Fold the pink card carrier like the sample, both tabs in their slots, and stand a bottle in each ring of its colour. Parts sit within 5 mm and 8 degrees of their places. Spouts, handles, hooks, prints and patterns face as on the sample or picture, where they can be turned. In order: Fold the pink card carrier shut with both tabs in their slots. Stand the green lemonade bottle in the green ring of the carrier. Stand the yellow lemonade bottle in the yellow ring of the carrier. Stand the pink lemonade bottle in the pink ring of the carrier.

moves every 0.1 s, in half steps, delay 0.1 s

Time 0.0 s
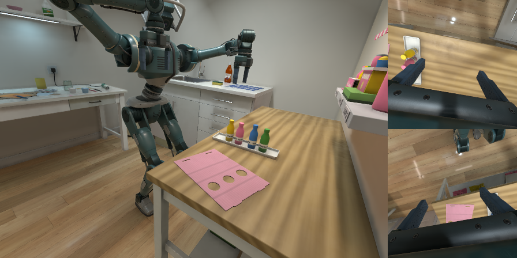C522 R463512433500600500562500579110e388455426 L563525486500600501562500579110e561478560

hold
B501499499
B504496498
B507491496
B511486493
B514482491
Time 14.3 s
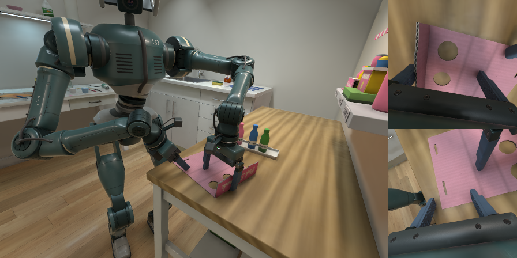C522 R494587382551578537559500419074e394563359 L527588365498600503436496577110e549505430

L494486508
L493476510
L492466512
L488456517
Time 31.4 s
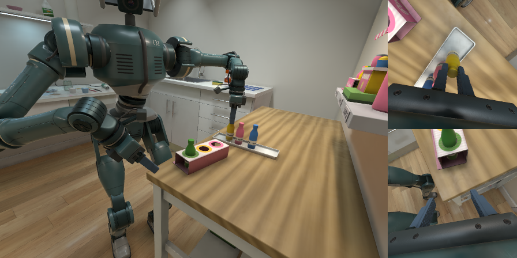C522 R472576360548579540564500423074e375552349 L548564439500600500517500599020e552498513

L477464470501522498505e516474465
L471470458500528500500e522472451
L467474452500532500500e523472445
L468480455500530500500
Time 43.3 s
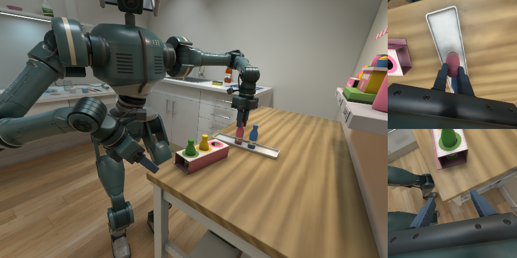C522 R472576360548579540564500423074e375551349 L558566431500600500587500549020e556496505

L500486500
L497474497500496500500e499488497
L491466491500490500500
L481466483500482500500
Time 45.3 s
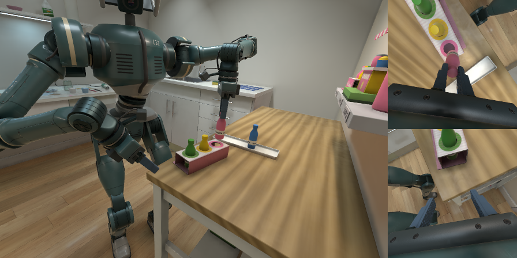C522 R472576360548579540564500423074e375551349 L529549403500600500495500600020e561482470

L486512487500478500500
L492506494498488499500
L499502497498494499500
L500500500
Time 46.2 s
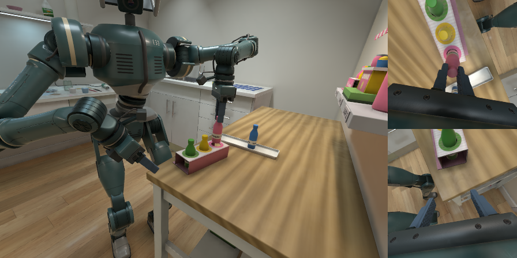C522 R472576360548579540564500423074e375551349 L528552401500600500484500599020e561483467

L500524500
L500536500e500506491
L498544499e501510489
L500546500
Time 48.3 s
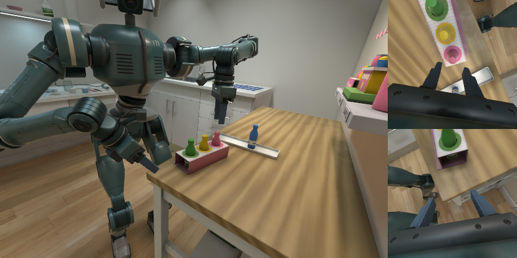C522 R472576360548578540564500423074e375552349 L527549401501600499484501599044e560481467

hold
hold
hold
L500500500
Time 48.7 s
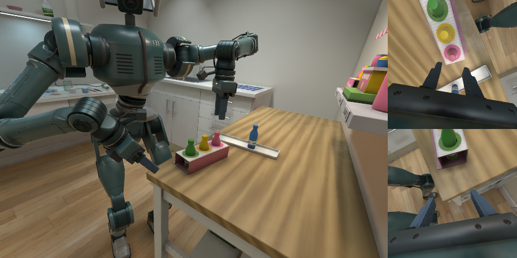C522 R472576360548579540564500423074e375552349 L527547401500600500484500599044e560480467

hold
hold
hold
hold
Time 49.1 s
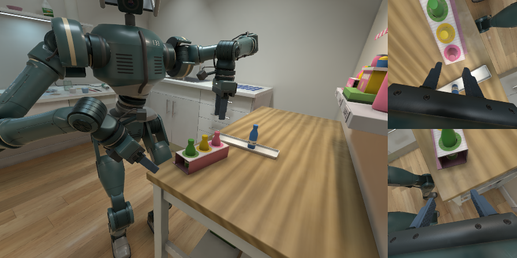C522 R472576360548579540564500423074e375552349 L527547401500600500484500599044e560480467

hold
hold
hold
hold
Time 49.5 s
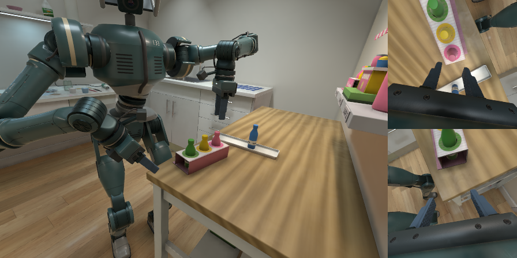C522 R472576360548579540564500423074e375552349 L527547401500600500484500599044e560480467

done
